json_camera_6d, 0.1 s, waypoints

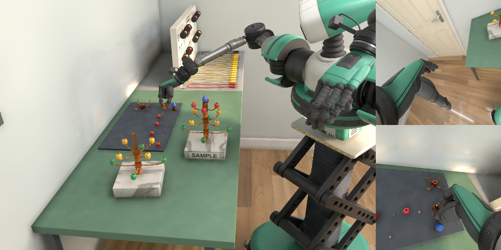R -112 -100 1633, -16 96 22, -78 -26 57, 5, tips 15 31 124, 16 59 125, 6 44 72, -10 40 64, -21 39 58. L 311 -25 751, 6 88 47, 86 -29 43, 96, tips 15 12 123, 21 -106 124, 4 -106 125, -13 -107 122, -28 -104 102. Base. Camera 1537, -6 -88 -47
{"right": {"position": [-0.112, -0.100, 1.633], "rotation": [-0.604, 0.079, -0.793, -0.780, -0.261, 0.568], "gripper": 0.005, "thumb": [0.015, 0.031, 0.124], "index": [0.016, 0.059, 0.125], "middle": [0.006, 0.044, 0.072], "ring": [-0.010, 0.040, 0.064], "little": [-0.021, 0.039, 0.058]}, "left": {"position": [0.311, -0.025, 0.751], "rotation": [-0.511, -0.379, 0.771, 0.857, -0.286, 0.428], "gripper": 0.096, "thumb": [0.015, 0.012, 0.123], "index": [0.021, -0.106, 0.124], "middle": [0.004, -0.106, 0.125], "ring": [-0.013, -0.107, 0.122], "little": [-0.028, -0.104, 0.102]}, "base": [0.000, 0.000, 0.000]}

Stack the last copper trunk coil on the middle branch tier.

{"right": {"position": [-0.114, -0.120, 1.609], "rotation": [-0.600, 0.080, -0.796, -0.784, -0.256, 0.566], "gripper": 0.000, "thumb": [0.016, 0.046, 0.120], "index": [0.018, 0.047, 0.121], "middle": [0.006, 0.044, 0.069], "ring": [-0.010, 0.040, 0.061], "little": [-0.020, 0.040, 0.056]}, "left": {"position": [0.311, -0.025, 0.750], "rotation": [-0.511, -0.379, 0.771, 0.858, -0.285, 0.428], "gripper": 0.096, "thumb": [0.015, 0.012, 0.123], "index": [0.021, -0.106, 0.124], "middle": [0.004, -0.106, 0.125], "ring": [-0.013, -0.107, 0.122], "little": [-0.028, -0.104, 0.102]}, "base": [0.000, 0.001, 0.001]}
